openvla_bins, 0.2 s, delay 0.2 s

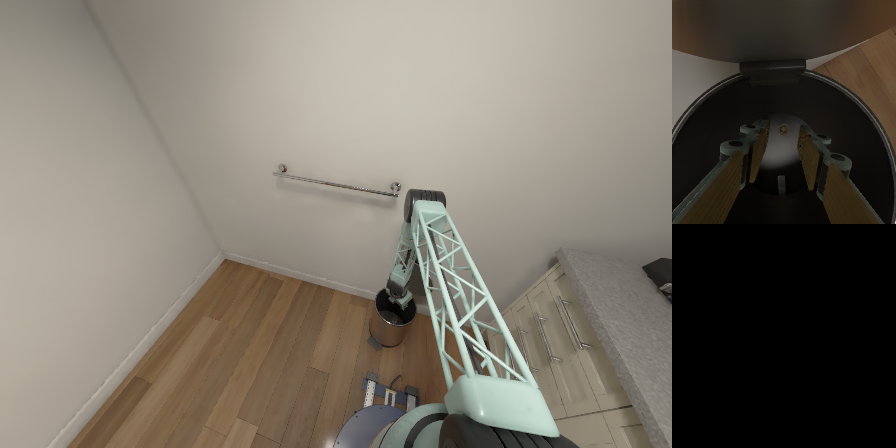R 386 480 1362, 25 55 80, 59 57 -58, 40. Base. Camera 1604, 0 -73 -69

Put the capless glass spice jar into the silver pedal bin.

126 100 100 128 128 127 57 128 128 128
